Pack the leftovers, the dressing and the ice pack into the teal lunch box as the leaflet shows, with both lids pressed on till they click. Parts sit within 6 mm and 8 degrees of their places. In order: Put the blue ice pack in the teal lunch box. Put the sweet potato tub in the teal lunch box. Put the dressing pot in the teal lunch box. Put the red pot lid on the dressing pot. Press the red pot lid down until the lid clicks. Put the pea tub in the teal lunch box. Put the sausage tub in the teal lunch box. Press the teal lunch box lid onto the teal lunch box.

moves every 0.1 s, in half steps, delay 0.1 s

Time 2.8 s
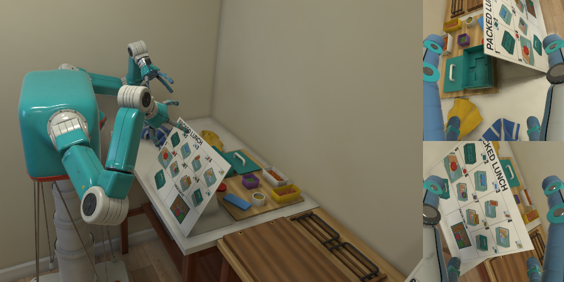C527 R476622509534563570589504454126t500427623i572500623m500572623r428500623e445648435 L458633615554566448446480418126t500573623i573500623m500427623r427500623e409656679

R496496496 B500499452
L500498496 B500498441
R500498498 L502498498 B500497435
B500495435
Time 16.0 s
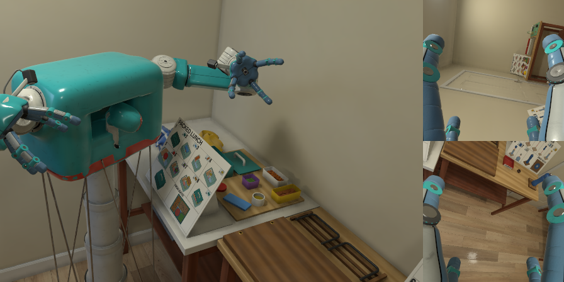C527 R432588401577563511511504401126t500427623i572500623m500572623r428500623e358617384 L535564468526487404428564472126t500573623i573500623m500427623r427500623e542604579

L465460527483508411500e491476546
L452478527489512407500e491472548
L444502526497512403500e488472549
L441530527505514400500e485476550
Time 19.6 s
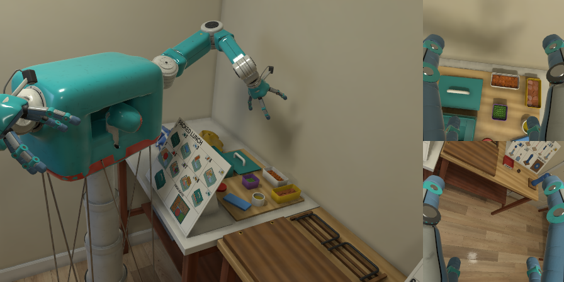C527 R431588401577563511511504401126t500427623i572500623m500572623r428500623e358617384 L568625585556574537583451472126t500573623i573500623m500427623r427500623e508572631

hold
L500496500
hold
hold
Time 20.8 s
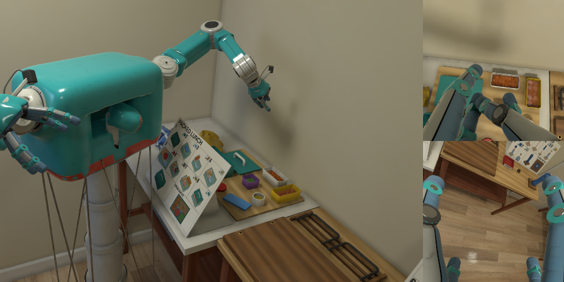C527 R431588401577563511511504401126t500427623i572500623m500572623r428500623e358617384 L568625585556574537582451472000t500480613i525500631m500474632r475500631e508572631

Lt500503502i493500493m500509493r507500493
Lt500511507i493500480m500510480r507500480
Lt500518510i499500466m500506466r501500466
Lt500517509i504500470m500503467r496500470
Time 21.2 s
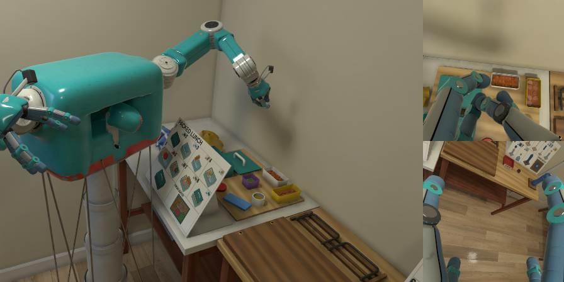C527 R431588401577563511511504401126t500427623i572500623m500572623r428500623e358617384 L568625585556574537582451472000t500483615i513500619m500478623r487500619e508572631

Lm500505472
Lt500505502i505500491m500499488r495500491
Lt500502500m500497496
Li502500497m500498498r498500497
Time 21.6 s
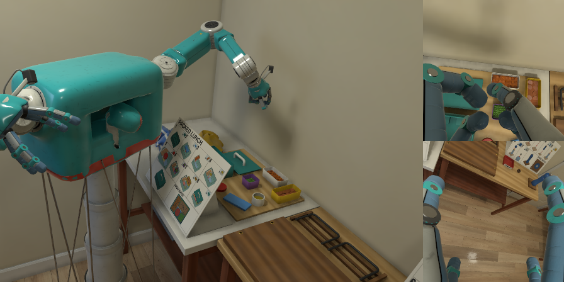C527 R431588401577563511511504401126t500427623i572500623m500572623r428500623e358617384 L568625585556574537582451472003t500499623i518500593m500483592r482500593e508572631

Lt500507502i494500502m500498499
Lt500512503i496500503
Lt500512503i504500505
Lt500512502i508500506
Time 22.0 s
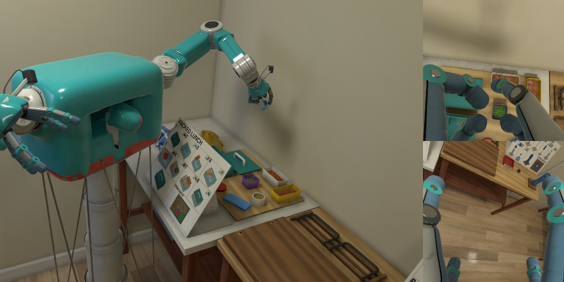C527 R431588401577563511511504401126t500427623i572500623m500572623r428500623e358617384 L568625585556574537582451472016t500510626i516500595m500481591r481500591e508572631

Lt500512502i507500506
Lt500512501i504500505
Lt500512501i503500504
Lt500512500i503500504
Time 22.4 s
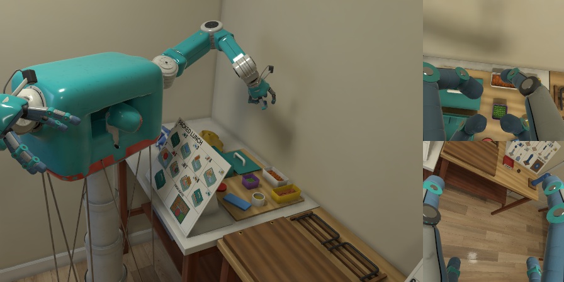C527 R431588401577563511511504401126t500427623i572500623m500572623r428500623e358617384 L568625585556574537582451472028t500522627i523500601m500480591r481500591e508572631

Lt500512499i503500504
Lt500512499i503500504
Lt500512498i503500504
Lt500512498i503500504
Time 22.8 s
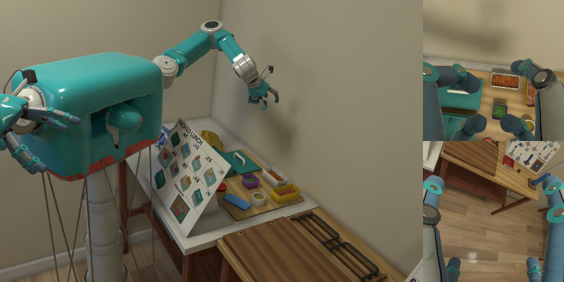C527 R431588401577563511511504401126t500427623i572500623m500572623r428500623e358617384 L568625585556574537582451472043t500537627i526500606m500480591r481500591e508572631

Lt500511497i503500504
L496508494503506503500t500509497i503500504
L488524482505512513500t500504498i503500504
L482546466507524525500t500500498i503500503
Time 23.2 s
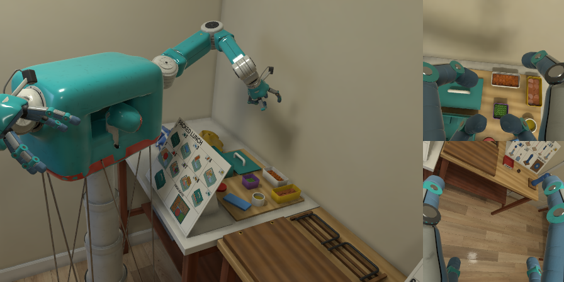C527 R431588401577563511511504401126t500427623i572500623m500572623r428500623e358617384 L568627584556575536583453469056t500550624i530500611m500480591r481500591e508573630

L474568452507534535500t500497499i503500503
L467580443509542541500t500496499i504500503
L466584440507546540500t500499500i504500503
L467584439505548541500t500503501i504500503
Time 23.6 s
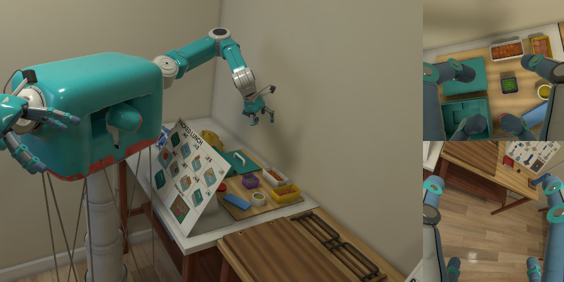C527 R431588401577563511511504401126t500427623i572500623m500572623r428500623e358617384 L561642573544585528580477445053t500547622i534500615m500480591r481500591e516578627

L466584440503548540500t500505501i504500503
L466584440500550537500i504500503
L466586440496552535500i504500503
L468586441495552533500i504500502e532548466
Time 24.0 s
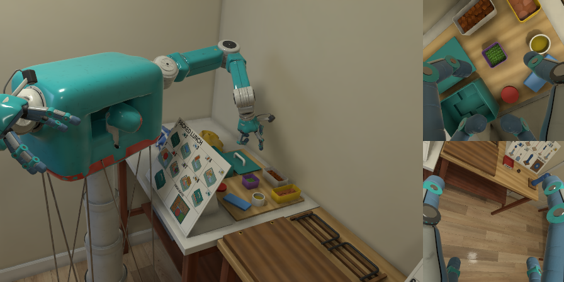C527 R431588401577563511511504401126t500427623i572500623m500572623r428500623e358617384 L554661560526595517558499418057t500551623i539500618m500480591r481500591e525588620

L468584441493552532500i505500502
L468584441490552530500i505500502
L467586443488552528500i505500502
L475586455490542520500i504500502
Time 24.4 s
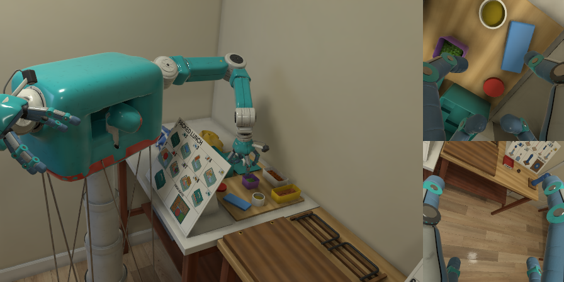C527 R431588401577563511511504401126t500427623i572500623m500572623r428500623e358617384 L546681546507600505521503402058t500551623i545500621m500480591r481500591e531600612

L485584474493524512500i504500502
L491574490496510505500i504500501
L497554497i503500501
L499534502
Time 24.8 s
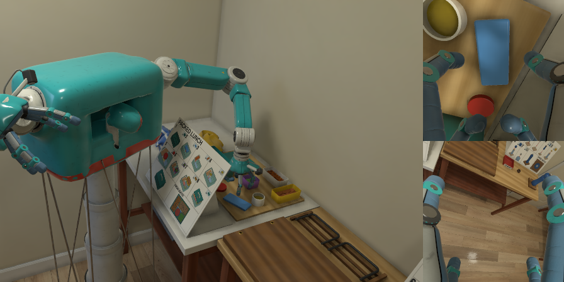C527 R431588401577563511511504401126t500427623i572500623m500572623r428500623e358617384 L543698541500600500505500400058t500551623i550500623m500480591r481500591e533612606

L499512502
hold
hold
hold
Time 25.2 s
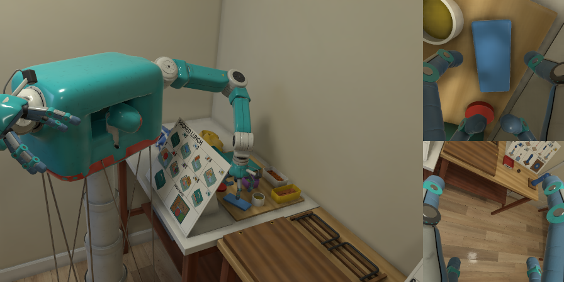C527 R431588401577563511511504401126t500427623i572500623m500572623r428500623e358617384 L543701541500600500505500400058t500551623i551500623m500480591r481500591e533615605

L514468486
L528440475
L535428469
L535428469
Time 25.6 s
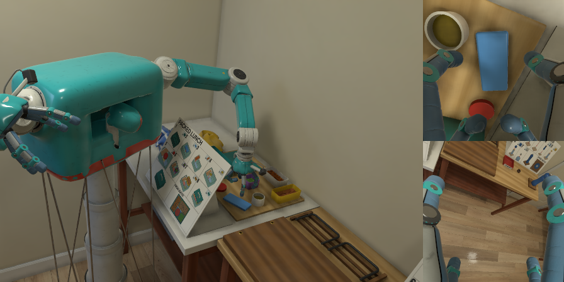C527 R431588401577563511511504401126t500427623i572500623m500572623r428500623e358617384 L547694538500600500505500400058t500551623i551500623m500480591r481500591e534612604

L534428471e514470478
L531434472e513468479
L518458482
L505484493
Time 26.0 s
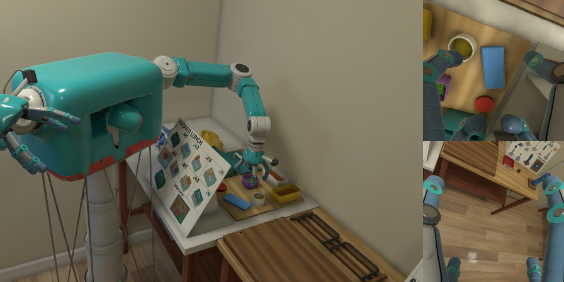C527 R431588401577563511511504401126t500427623i572500623m500572623r428500623e358617384 L554679531501600500505500400058t500551623i551500623m500480591r481500591e537606600

hold
hold
hold
L486512514500498500500
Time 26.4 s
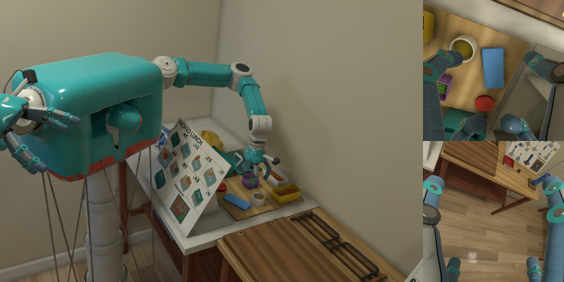C527 R431588401577563511511504401126t500427623i572500623m500572623r428500623e358617384 L555679531500600500505500400058t500551623i551500623m500480591r481500591e537605599

L471528527
L457548541499494502500
L450564546500492500500
L462572534500496500500
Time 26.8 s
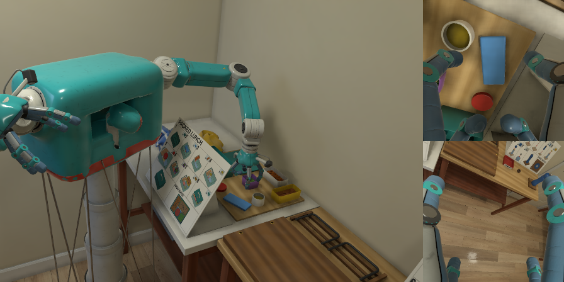C527 R431588401577563511511504401126t500427623i572500623m500572623r428500623e358617384 L548687537500600500508500400058t500551623i551500623m500480591r481500591e535607603

L480570516
L494556504
L497538501
L499518502
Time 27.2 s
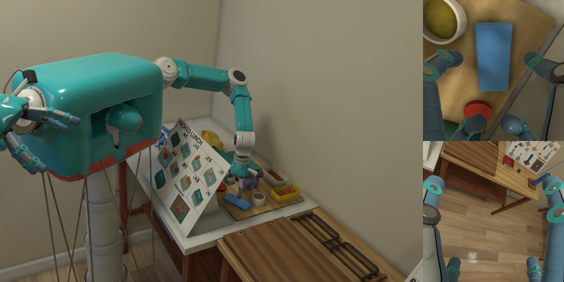C527 R432588401577563511511504401126t500427623i572500623m500572623r428500623e358617384 L544701540500600500509500400058t500551623i551500623m500480591r481500591e534614605

hold
hold
hold
L515468489
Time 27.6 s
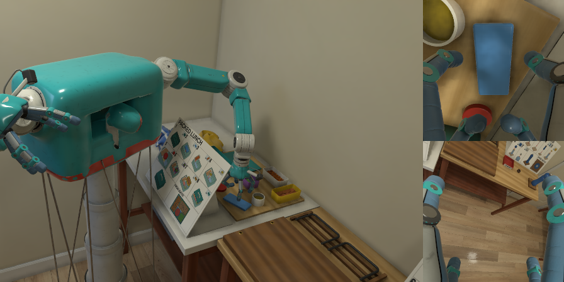C527 R431588401577563511511504401126t500427623i572500623m500572623r428500623e358617384 L544703541500600500509500400058t500551623i551500623m500480591r481500591e533615604

L530438476
L536426470
L534428471
L536428472
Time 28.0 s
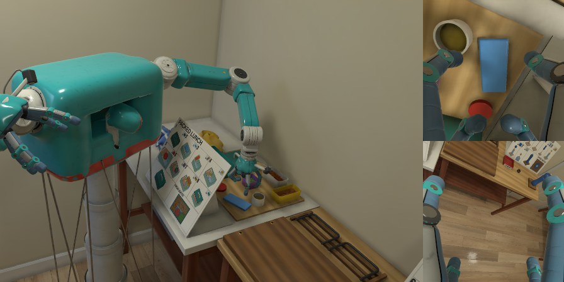C527 R431588401577563511511504401126t500427623i572500623m500572623r428500623e358617384 L550691536500600500509500400058t500551623i551500623m500480591r481500591e535611602

L532434474
L520458482
hold
hold
